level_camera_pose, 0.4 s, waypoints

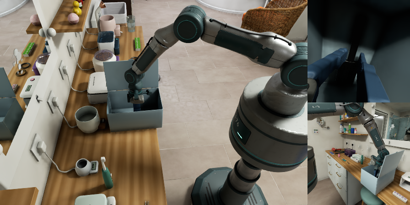R -87 889 812, 1 99 -17, 11 -17 -98, 31. Camera 935, 0 70 72, 100 0 0
R478722453501599483511483402031

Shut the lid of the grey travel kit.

R477680458501599486511486402031
